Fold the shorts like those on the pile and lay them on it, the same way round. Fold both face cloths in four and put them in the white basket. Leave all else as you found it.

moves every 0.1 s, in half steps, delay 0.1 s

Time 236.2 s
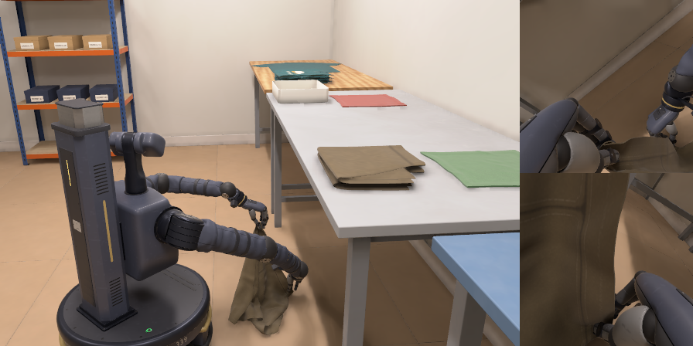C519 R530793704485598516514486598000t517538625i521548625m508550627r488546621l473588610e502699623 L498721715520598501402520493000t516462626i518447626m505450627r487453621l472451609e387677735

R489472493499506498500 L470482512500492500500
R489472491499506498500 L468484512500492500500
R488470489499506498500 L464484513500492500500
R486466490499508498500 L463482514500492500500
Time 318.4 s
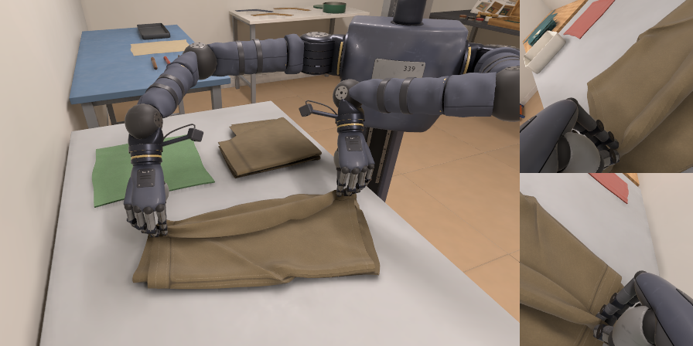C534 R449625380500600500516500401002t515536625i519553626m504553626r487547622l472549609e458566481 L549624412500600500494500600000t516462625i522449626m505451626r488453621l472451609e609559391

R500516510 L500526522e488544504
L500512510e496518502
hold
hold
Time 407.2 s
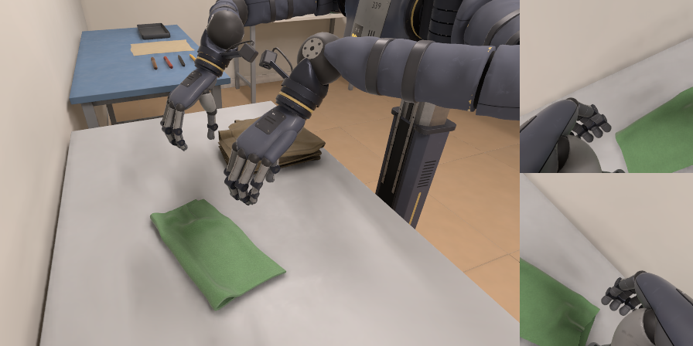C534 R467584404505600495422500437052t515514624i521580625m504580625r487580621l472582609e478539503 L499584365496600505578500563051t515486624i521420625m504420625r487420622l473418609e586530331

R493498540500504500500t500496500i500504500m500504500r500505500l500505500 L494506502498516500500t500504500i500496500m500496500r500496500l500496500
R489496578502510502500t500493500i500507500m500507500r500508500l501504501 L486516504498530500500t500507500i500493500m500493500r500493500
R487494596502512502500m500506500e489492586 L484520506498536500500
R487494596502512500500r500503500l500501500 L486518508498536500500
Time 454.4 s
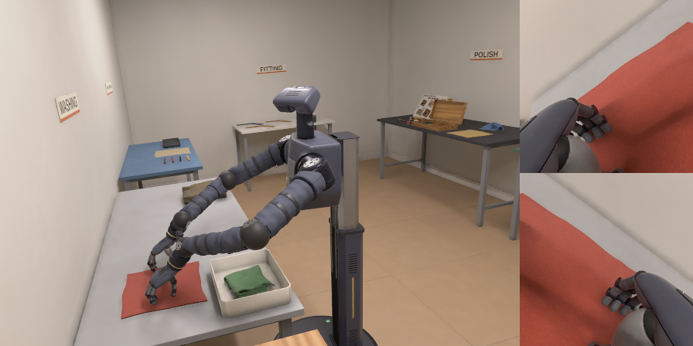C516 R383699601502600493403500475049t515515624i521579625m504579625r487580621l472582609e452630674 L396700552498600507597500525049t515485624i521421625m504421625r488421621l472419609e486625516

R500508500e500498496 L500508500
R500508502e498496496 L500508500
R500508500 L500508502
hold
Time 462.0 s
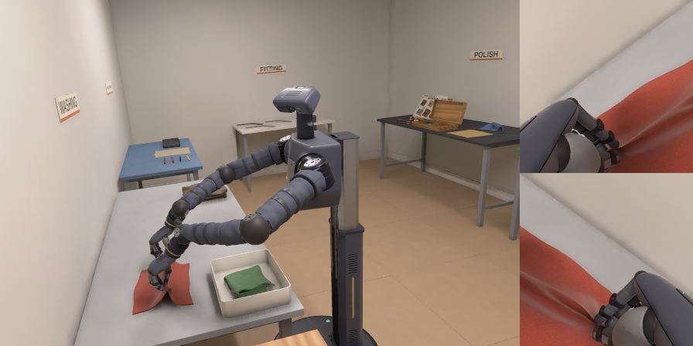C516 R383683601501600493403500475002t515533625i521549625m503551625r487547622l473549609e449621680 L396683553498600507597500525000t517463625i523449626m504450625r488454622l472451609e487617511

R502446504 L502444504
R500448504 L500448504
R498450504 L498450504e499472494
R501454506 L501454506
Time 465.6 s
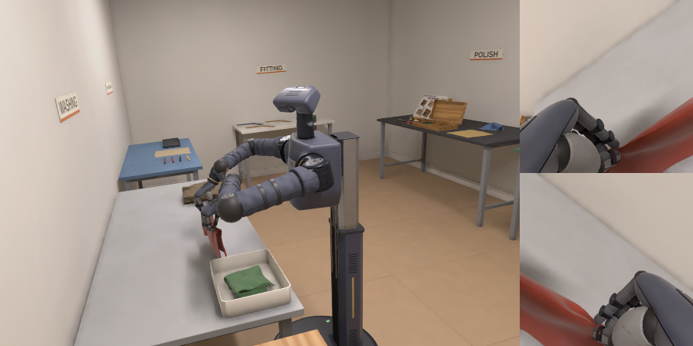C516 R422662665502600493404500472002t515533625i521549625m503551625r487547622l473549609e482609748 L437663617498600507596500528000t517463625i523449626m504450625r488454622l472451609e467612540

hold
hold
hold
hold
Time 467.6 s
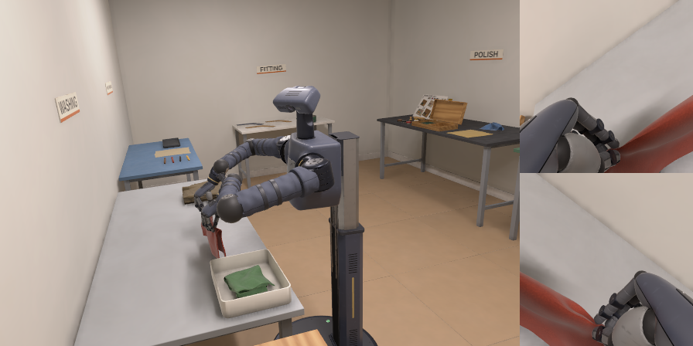C516 R422662665502600493404500472002t515533625i521549625m503551625r487547622l473549609e482609748 L437663617498600507596500528000t517463625i523449626m504450625r488454622l472451609e467612540

hold
hold
hold
R494514497 L492514497
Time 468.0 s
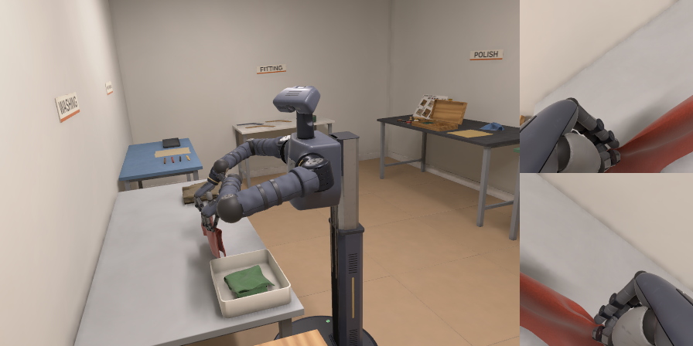C516 R422662665502600493404500472002t515533625i521549625m503551625r487547622l473549609e482609748 L437663617498600507596500528000t517463625i523449626m504450625r488454622l472451609e467612540

R485530494 L483528494
R477536493 L479536492
R473534493 L475536493
R471534491e480510482 L469534492
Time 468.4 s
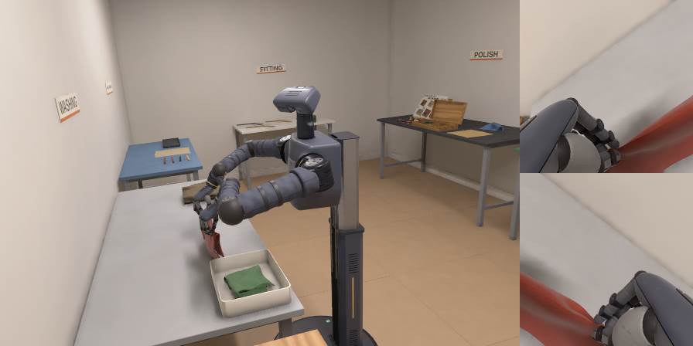C516 R419668664502600493404500472002t515533625i521549625m503551625r487547622l473549609e479612745 L433669616499600506596500528000t517463625i523449626m504450625r488454622l472451609e468615539

R467536490500500500500e475510477 L467534490
R458534489500500498500 L460536486
R456536487 L454536485502498498500
R452536485502500498500 L452536485
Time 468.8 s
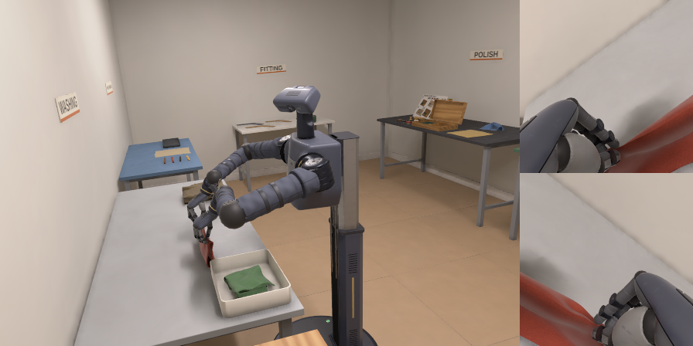C516 R411676662503600493404501472002t515533625i521549625m503551625r487547622l473549609e473615740 L425676613499600506596499528000t517463625i523449626m504450625r488454622l472451609e469618539

R452534485 L452534485502500498500e500506504
R454532485500500498500 L454532485e499504506
R456530487 L456528487500500498500e499506508
R458528489 L460528488e499510510
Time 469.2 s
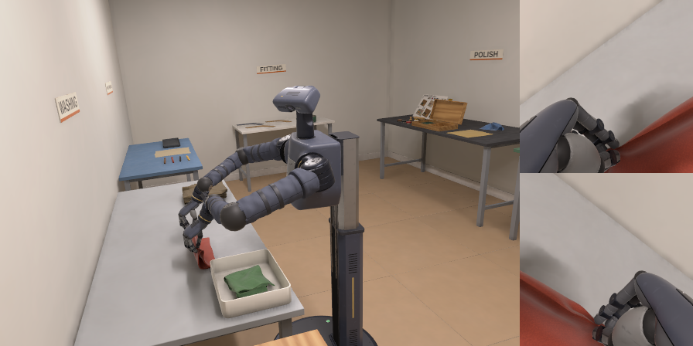C516 R401684659505600494404503472002t515533625i521549625m503551625r487547622l473549609e467618732 L415684610501600507596497528000t517463625i523449626m504450625r488454622l472451609e469620540

R462526488502500500500 L460526488e499510510
R464524488 L462524488502500500500e499510510
R462522488 L464522488e499510510
R465522490500500500500 L465522490e497508512
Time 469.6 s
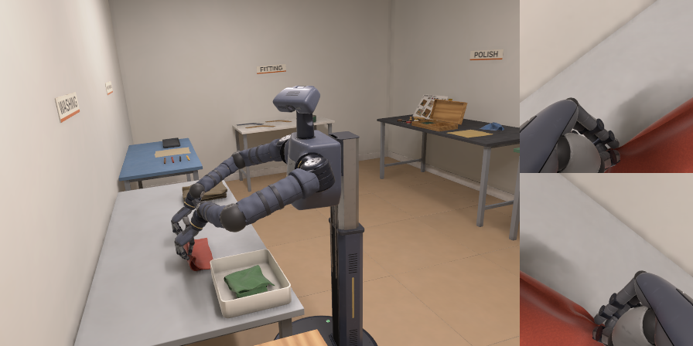C516 R392689656506600495404504472002t515533625i521549625m503551625r487547622l473549609e463621725 L406690608502600508596495528000t517463625i523449626m504450625r488454622l472451609e469622543

R467520490 L467522492500500500500
R467518492500502500500 L469520490
R469518492 L471518489
R471516491500500500500 L473516491500500500500
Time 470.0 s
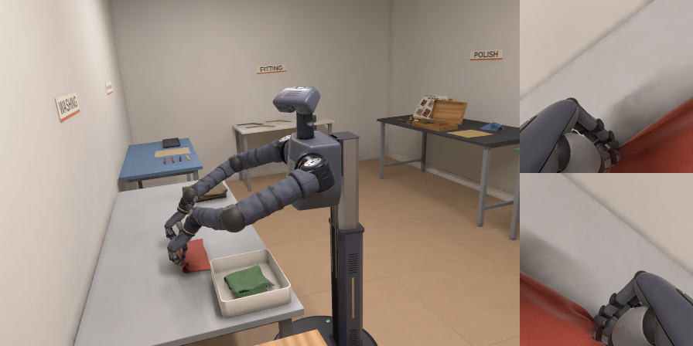C516 R385694654507600495404505472002t515533625i521549625m503551625r487547622l473549609e459624718 L399694605503600508596495528000t517463625i523449626m504450625r488454622l472451609e468624546

R475514491 L473514493
R477512493 L475512493
R479510494 L479510494
R481508496 L483508494
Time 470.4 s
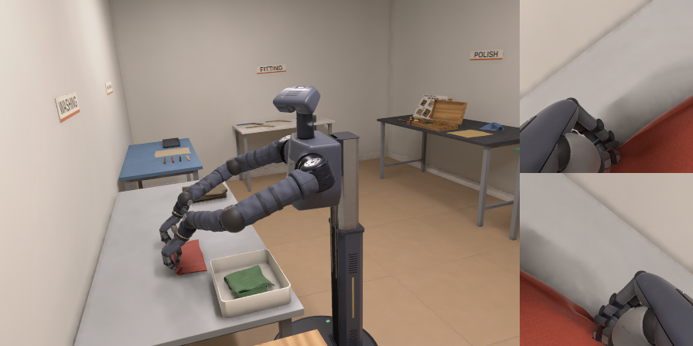C516 R379697652507600494404505472002t515533625i521549625m503551625r487547622l473549609e457625713 L393697604503600508596495528000t517463625i523449626m504450625r488454622l472451609e468625549

R485508496 L485506496
R492504497 L492504497
hold
R500500500 L500500500
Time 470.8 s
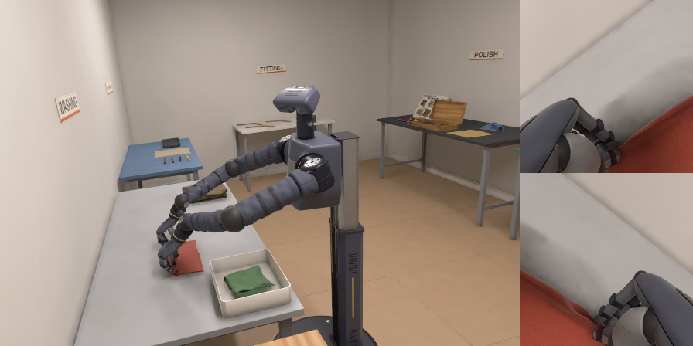C516 R376698652507600495404505472002t515533625i521549625m503551625r487547622l473549609e456626710 L391699603503600508596495528000t517463625i523449626m504450625r488454622l472451609e468626550

hold
Rm502492496r500501500 Lt502468485i496518492r500499500
Rt502523491i499492497m501501499r499508501l498507501 Lt501480491i498508496m500498499r499492501l498493501
Rt500500498i500513501m501517501r498524503l497518502 Lt499505499i498488501m500486501r499479502l497482502
Rt499482500i500525501m500528501r500532501l500530500 Lt498523500i500474500m500474501r499468501l500470500
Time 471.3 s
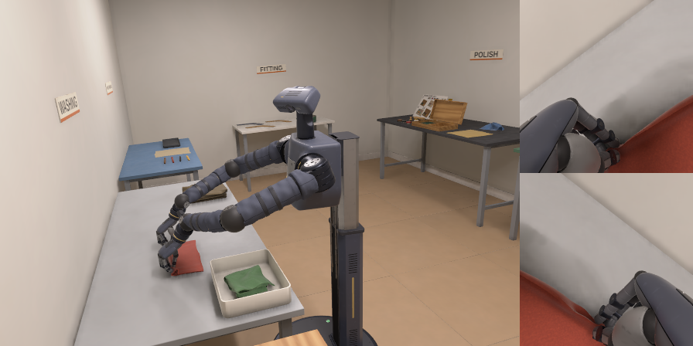C516 R376698652507600495404505472004t515536624i521553626m504557625r486556623l471557611e456626710 L391699603503600508596495528001t516461624i523445626m504445625r487445623l470443611e468626550

Rt500475501i500527499m501523500r500521499 Lt499528501i499475499r500479499
Rt500480500m500513499r502508498 Lt499520500i499483498r501491498
Rt500493499r501504498l501506499 Lt500507500i498493499m500493500r501495498l502495499
Li499498500
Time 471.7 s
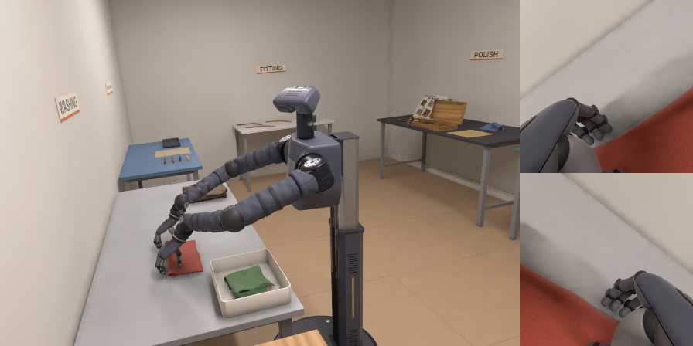C516 R376699652507600495404505472052t515513624i521580626m504580625r487578622l472581610e456626710 L391699603503600508596495528051t515487624i521421625m504423626r487423622l472419610e468626550

Lt500499500
Rr500501500 Lr500499500
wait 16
R498488500 L498490498
R496478498e496484502 L496478498
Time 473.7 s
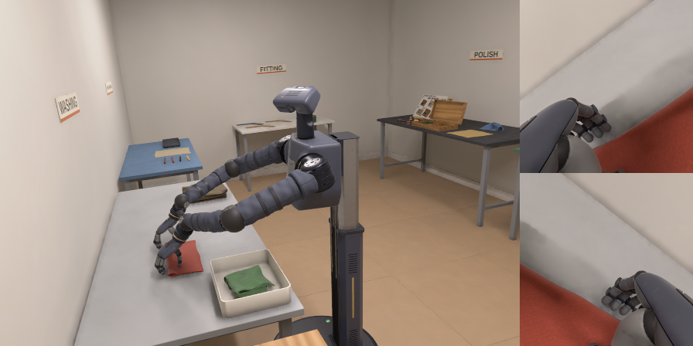C516 R376698652507600495404505472052t515513624i521580625m504580625r487580621l472582609e456626710 L391698603503600508596495528051t515486624i521420625m504420626r487420621l473418609e468625550

R496470498e496482504 L496470498
R498468498500500502500e497484506 L498468500500500502500
R500466500e499486510 L500464500
R502462502498500502500e500482514 L502462500498500502500
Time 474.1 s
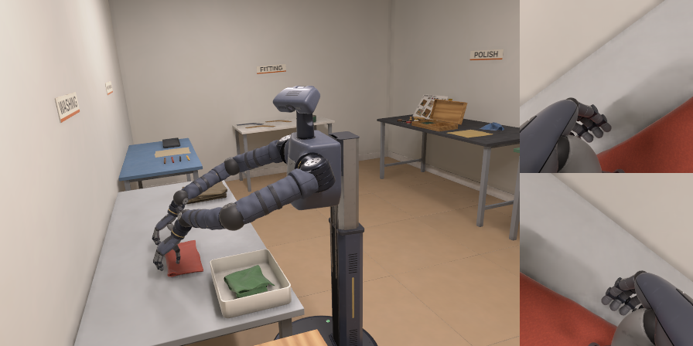C516 R376692651506600495404504472052t515513624i521580625m504580625r487580621l472582609e455622712 L390692603502600508596496528051t515486624i521420625m504420626r487420621l473418609e467622549

R504458502498500502500 L504460502498500502500
R510458503500500502500 L508456503
R517452504498500504500 L519454504500500504500e498474480
R523448507 L525450507498500504500
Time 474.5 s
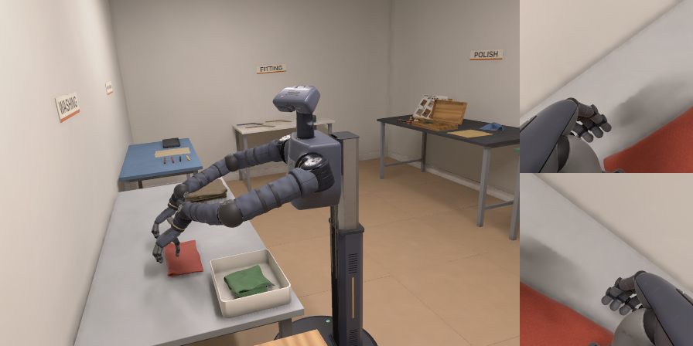C516 R377683652504600494404502472052t515513624i521580625m504580625r487580621l472582609e457618717 L391683603500600507596498528051t515486624i521420625m504420626r487420621l473418609e467617545

R529448509500500502500 L529448509498500502500
R531446510500500502500 L531446510
R538448512 L537448510500500500500
R544448511 L544446513
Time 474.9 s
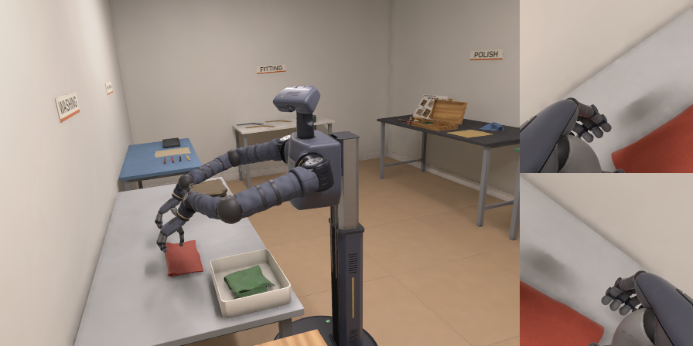C516 R383671654501600493404500472052t515513624i521580625m504580625r487580621l472582609e460613725 L398672605498600506596500528051t515486624i521420625m504420626r487420621l473418609e467612541

R554446514 L552446516e500472486
R562446517e529470545 L560446517e499468488
R571446522e534470548 L571448520e503474488
R571450522e538474546 L571450520e501476490
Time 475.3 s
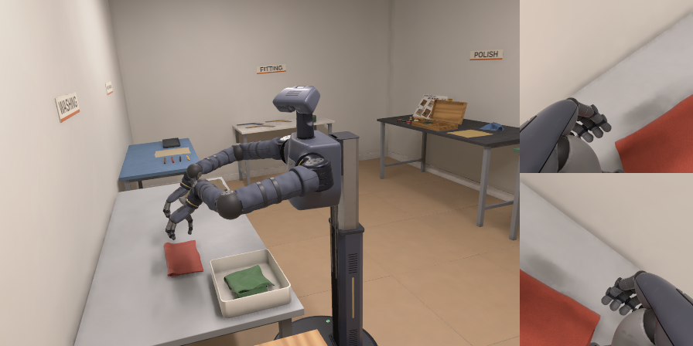C516 R395660657501600493404499472052t515513624i521580625m504580625r487580621l472583609e467607735 L410660609498600507596500528051t515486624i521420625m504420626r487420621l473418609e467606538

R546468513 L546468513
hold
hold
L496502500
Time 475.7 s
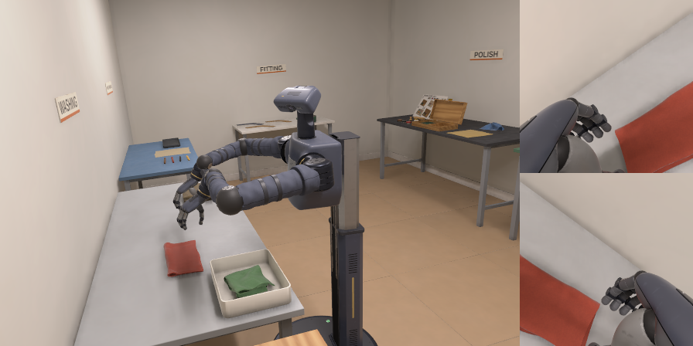C516 R404654660501600493404500472052t515513624i521580625m504580625r487580621l472583609e470606738 L418654611498600506596500528051t515486624i521420625m504420626r487420621l473418609e467604537

hold
hold
R504498500 L504498502
R504498500
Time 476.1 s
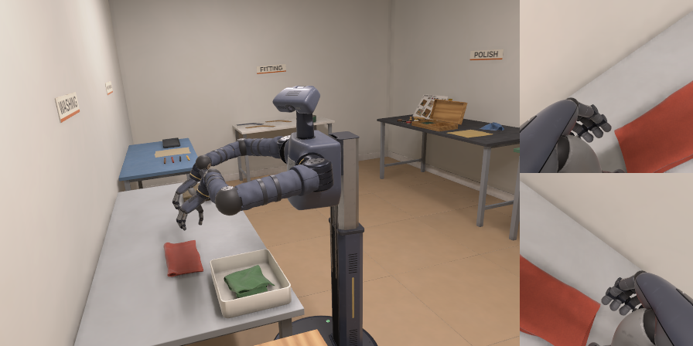C516 R403654660502600493404500472052t515513624i521580625m504580625r487580621l472583609e469606738 L418654611498600506596500528051t515486624i521420625m504420626r487420621l473418609e467604537

L500500500
hold
hold
R512496517500502500500 L496506504498514500500t500504500i500496500m500496500r500496500l500495500
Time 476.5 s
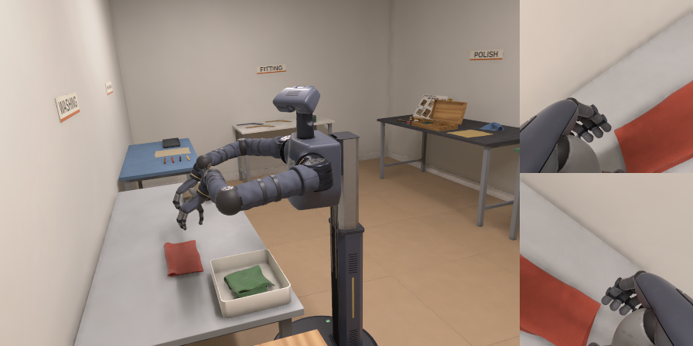C516 R404654660502600493404500472052t515513624i521580625m504580625r487580621l472583609e470605738 L418654611498600506596500528051t515486624i521420625m504420626r487420621l473418609e467604537

R522494536502504500500 L489514509498526500500t500507500i500493500m500493500r500493500l500492500
R527494543502506502500 L487518510498532502500
R527494543502506502500 L487516510498532502500
R527494541504506500500 L487516510498532500500
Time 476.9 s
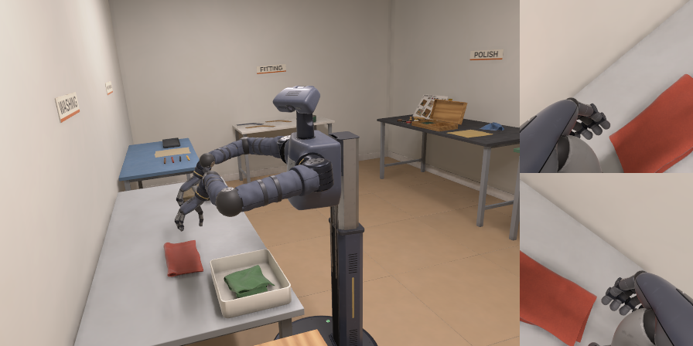C516 R408653667501600494403499475052t515513624i521580625m504580625r487580621l472583609e477604745 L416657613499600505600501509064t515492624i521414625m504414626r487413621l473411609e468606536

R527492541504506500500 L487516510498532500500
R527492541502504500500 L487518508498530500500e503502494
R527494541502504500500 L487518510498530500500e502498496
R527494541502506500500 L487516512498532502500
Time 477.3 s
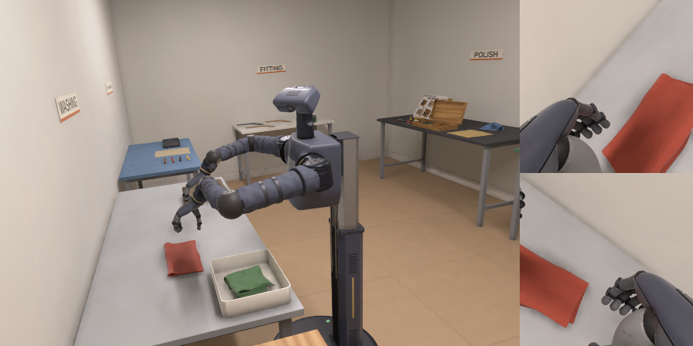C516 R414652676500600496402500479052t515513624i521580625m504580625r487580621l472583609e485603751 L413661615500600503599500486065t515493624i521413625m504413626r487413621l473410609e469606535

R525492541504506500500 L487514512498532502500
R525492541504506500500 L487516510498532500500
R527494541502506500500 L487518510498532500500
R527494541502506500500 L487518510498530502500
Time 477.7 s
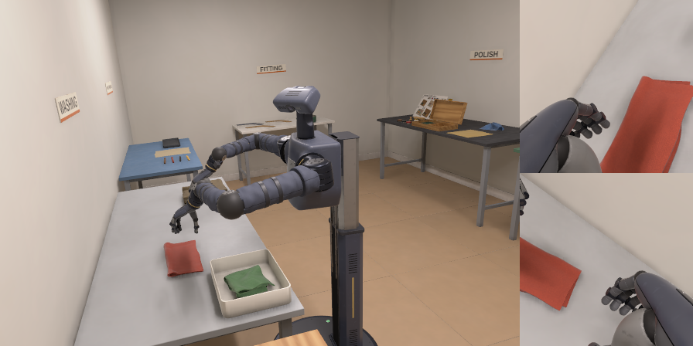C516 R420650685500600499401500484052t515513624i521580625m504580625r487580621l472583609e494601755 L410665617500600502593500462065t515493624i521413625m504413626r487413621l473410609e469607535

R525494539502504500500 L487516510498530502500
R517496524502502500500 L487516510498532500500
L485518510500532500500
L483528512500532500500
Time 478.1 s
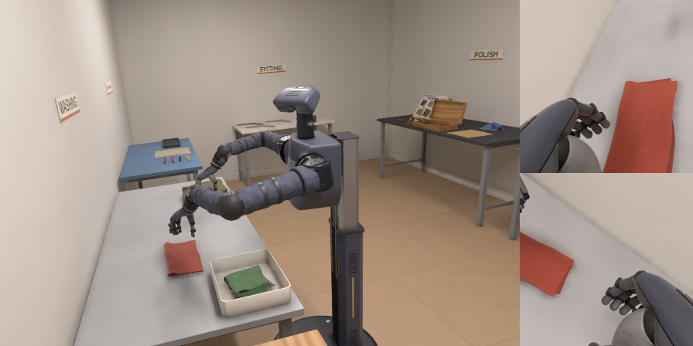C516 R424649692500600500401500486052t515513624i521580625m504580625r487580621l472583609e500600758 L407668620500600500581500441065t515493624i521413625m504413626r487413621l473410609e468609537

L482536516500532500500
L482540518500532500500e492518531
L480540518500532502500
L480540516500532502500
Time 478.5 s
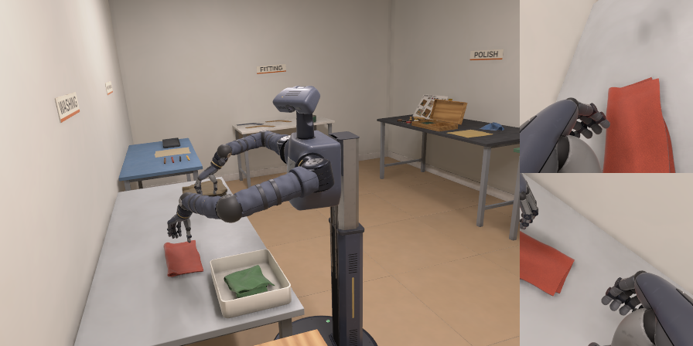C516 R424649692500600500401500486052t515513624i521580625m504580625r487580621l472583609e500600758 L403676623500600500565500424065t515493624i521413625m504413626r487413621l473410609e466614544

L482542516500532500500
L480542516500532500500
R500500500 L480542518500532502500
L480540518498532502500
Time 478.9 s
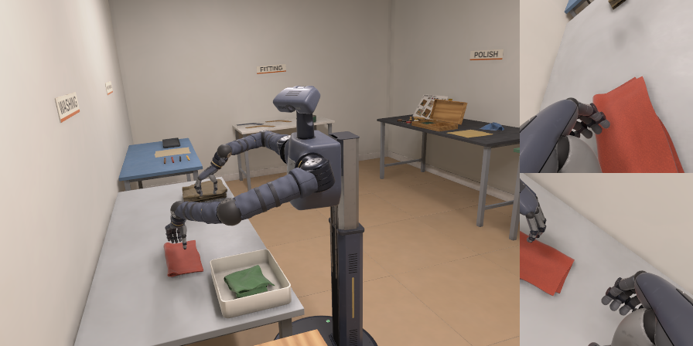C516 R424649691500600500401500486052t515513624i521580625m504580625r487580621l472583609e500600758 L399685627501600500545500411065t515493624i521413625m504413626r487413621l473410609e466622556

L482538516498530502500
L489524511500520502500
hold
hold
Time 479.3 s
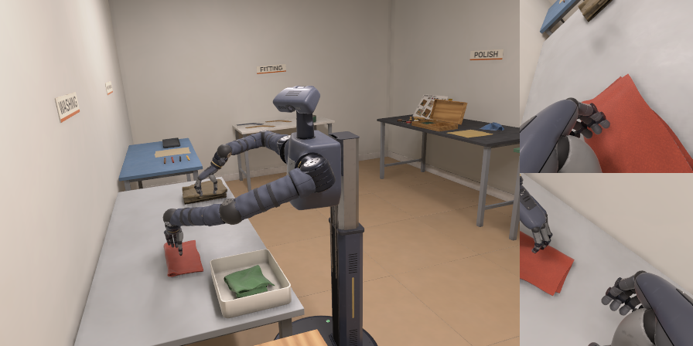C516 R424649692500600500401500486052t515513624i521580625m504580625r487580621l472583609e500600758 L396692630500600500528500404065t515493624i521413625m504413626r487413621l473410609e466626567

hold
L500500498
hold
R498502502 L500502498
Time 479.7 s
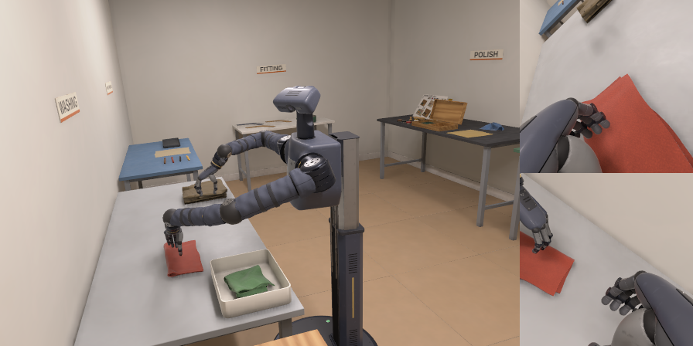C516 R424649692500600500401500486052t515513624i521580625m504580625r487580621l472583609e500600758 L396692630499600500528500404065t515493624i521413625m504413626r487413621l473410609e466626567

L498502496
hold
hold
R500500500
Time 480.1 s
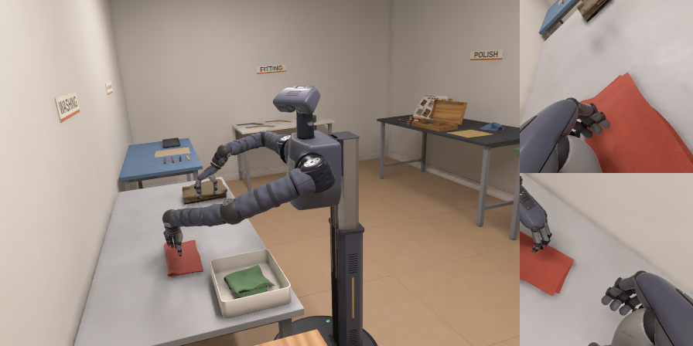C516 R423649692500600500401500486052t515513624i521580625m504580625r487580621l472583609e500600758 L395692629499600500528500404065t515493624i521413625m504413626r487413621l473410609e466626567

hold
L500504502
L502510502
L504516500
L502520500
L502520500
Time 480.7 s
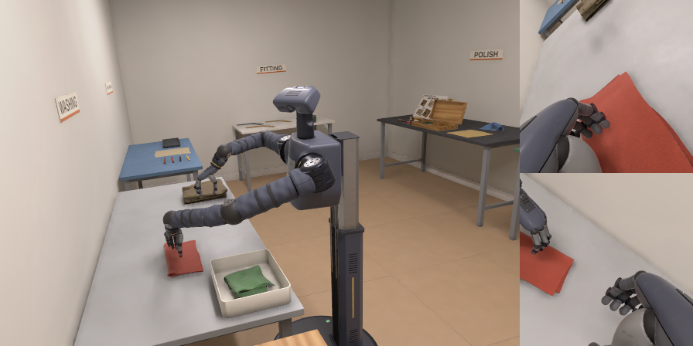C516 R423649692500600500401500486052t515513624i521580625m504580625r487580621l472583609e500600758 L396695630499600500528500404065t515493624i521413625m504413626r487413621l473410609e466627569

L504518502
L502516500
L500512500
L500510500
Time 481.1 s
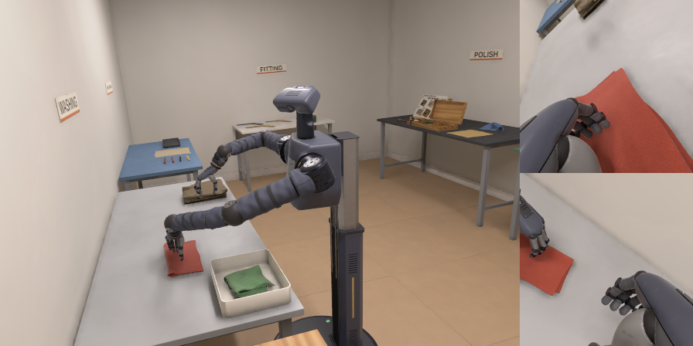C516 R423649692500600500401500486052t515513624i521580625m504580625r487580621l472583609e500600758 L396699630499600500528500404065t515493624i521413625m504413626r487413621l473410609e467629570

L502510500
L502510500
L500508500
L500508500
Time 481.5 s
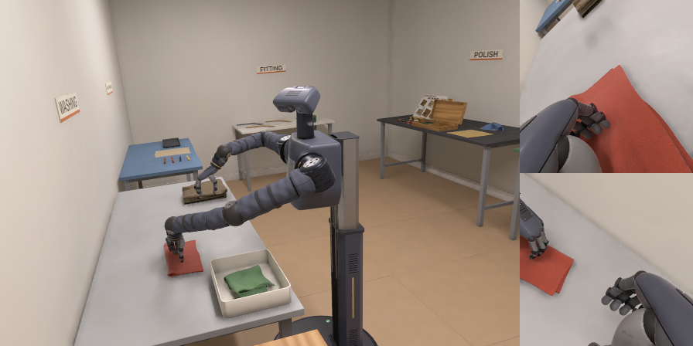C516 R423649692500600500401500486052t515513624i521580625m504580625r487580621l472583609e500600758 L396700630499600500528500404065t515493624i521413625m504413626r487413621l473410609e467630572

hold
Lm500499500
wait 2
Lt500494500i500505500m500505500r500505500l500505500
hold
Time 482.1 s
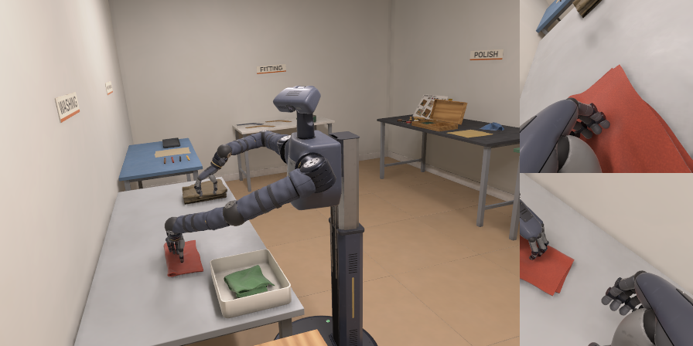C516 R424649692500600500401500486052t515513624i521580625m504580625r487580621l472583609e500600758 L396701630499600500528501404065t515493624i521414625m504414625r487413621l473411609e467630572

Li500505500m500505500r500505500l500505500
Lt500495500i500505500m500505500r500505500l500505500
Li500505500m500505500r500505500l500505500
Lt500495500i500505500m500505500r500505500l500505500
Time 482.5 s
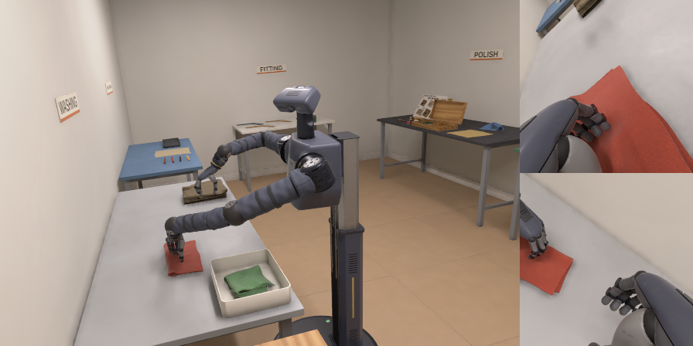C516 R424649692500600500401500486052t515513624i521580625m504580625r487580621l472583609e500600758 L396701630499600500528501404055t515489624i521419625m504419625r487420621l473419609e467630572

Lt500495500i500505500m500505500r500505500l500505500
Li500505500m500505500r500505500l500505500
Lt501495500i500505500m500505500r500505500l500505500
Lt501495500i500505500m500505500r500505500l500505500
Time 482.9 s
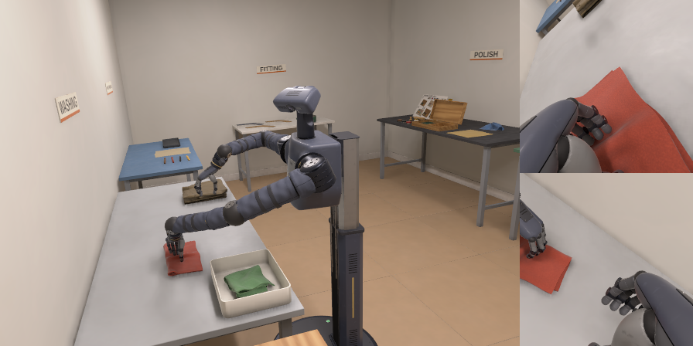C516 R424649692500600500401500486052t515513624i521580625m504580625r487580621l472583609e500600758 L396701630499600500528501404047t514486624i521424625m504425625r487426621l473425609e467630572

Lt501495500i500505500m500505500r500505500l500505500
Lt500495500i500505500m500505500r500505500l500505500
Lt500495500i500505500m500505500r500505500l500505500
Lt500495500i500505500m500505500r500505500l500505500
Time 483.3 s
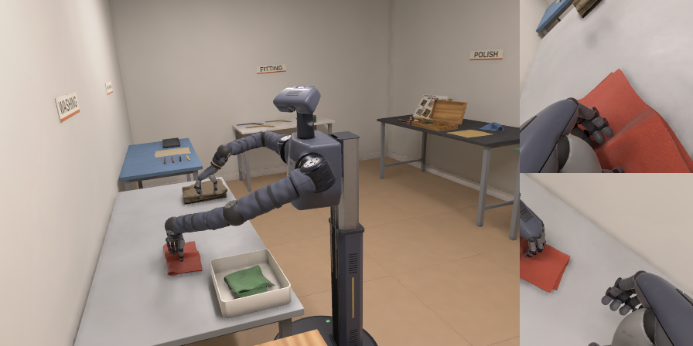C516 R424649692500600500401500486052t515513624i521580625m504580625r487580621l472583609e500600758 L396701630499600500528501404038t515482624i521429626m504430625r487433621l473431609e467630572

Lt500494500i500506500m500505500r500505500l500505500
Lt500494500i500506500m500505500r500505500l500505500
Lt500494500i500506500m500505500r500505500l500505500
Lt500493500i500506500m500505500r500505500l500505500
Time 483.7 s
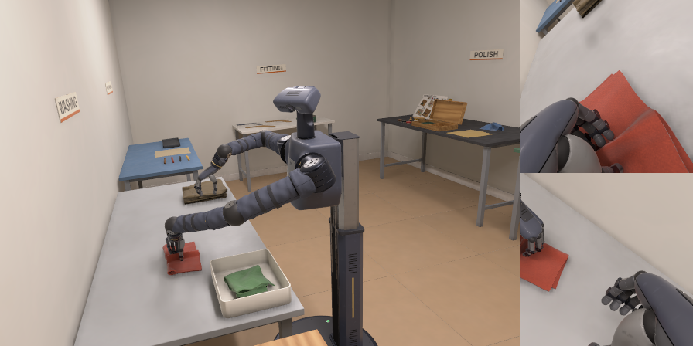C516 R424649692500600500401500486052t515513624i521580625m504580625r487580621l472583609e500600758 L396700630499600500528501404027t515478625i521435626m504436625r487439621l473438609e467630572

Lt501493499i500507499m500505500r500505500l500505500
Lt501493499i500507499m500505500r500505500l500505500
Lt500493500i500506500m500505500r500505500l500505500
Lt500494500i500505500m500505500r500505500l500505500
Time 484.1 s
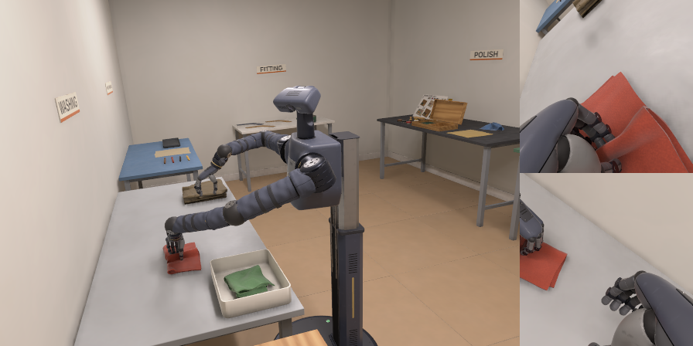C516 R424649692500600500401500486052t515513624i521580625m504580625r487580621l472583609e500600758 L396700630499600500528501404016t515473624i521442625m504442625r487445622l472444609e467630572

Lt500493500i500506500m500505500r500506500l500505500
Lt500498499i500507499m500506500r500506500l500505500
Li500508499m500506500
Li500508498m500507499
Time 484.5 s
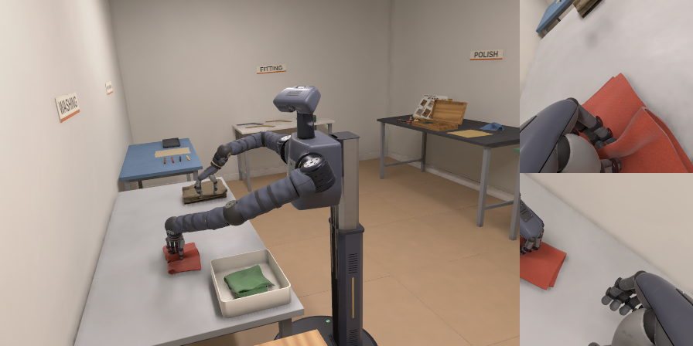C516 R424649692500600500401500486052t515513624i521580625m504580625r487580621l472583609e500600758 L396700630499600500528501404012t514473625i521446626m504447626r487451622l472450610e467630572

Lt501490498i500505498m501502498
Lt502477494i499509496m501504497
Lt504466488i498515493m501507495
Lt504463485i498518491m501509495
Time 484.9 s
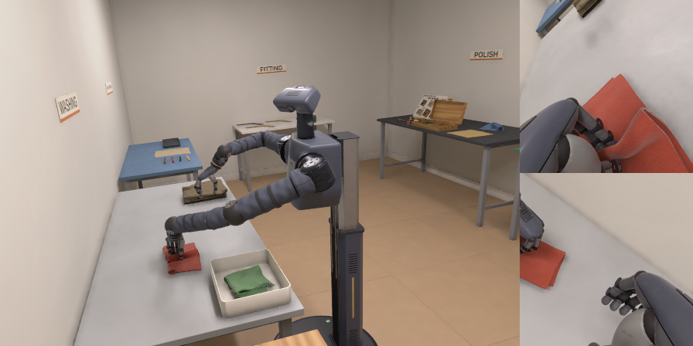C516 R424649692500600500401500486052t515513624i521580625m504580625r487580621l472583609e500600758 L396700630499600500528501404008t514471625i521448626m504448625r487452622l472451609e467630572

Li500518492
hold
Li499519492m500510496
hold
Lt504465485
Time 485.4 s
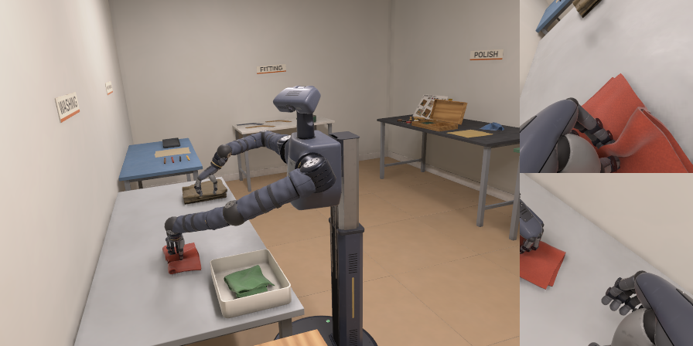C516 R424649692500600500401500486052t515513624i521580625m504580625r487580621l472583609e500600758 L396700630499600500528501404006t514470625i521448626m505449626r487452622l472451609e467630572

Lt504464485i498519491m500511495
hold
Li498519491
hold
Li498520491
hold
Lt504463485
Lt504463485
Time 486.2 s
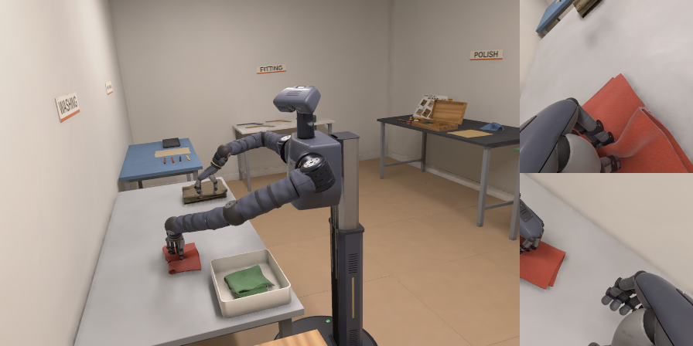C516 R424649692500600500401500486052t515513624i521580625m504580625r487580621l472583609e500600758 L396700630499600500528501404006t515470625i522450626m505449626r487452622l472451609e467630572

Lm500511495
Lt504462484
Lm501512494
Li497520490
hold
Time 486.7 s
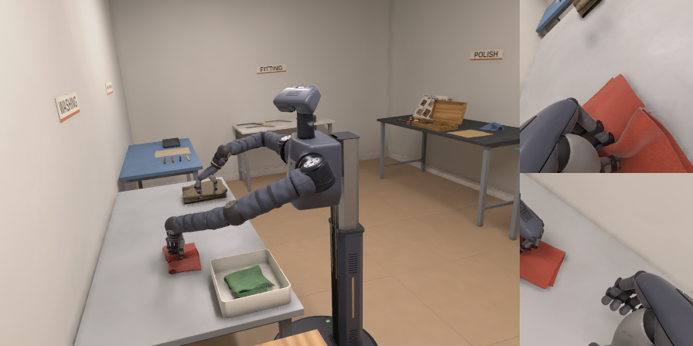C516 R424649692500600500401500486052t515513624i521580625m504580625r487580621l472583609e500600758 L396700630499600500528500404005t514470625i521449626m501450626r487452622l472451609e467630572

hold
hold
Lt505462484
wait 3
L500504496
L500500496
L500498496
L500494498
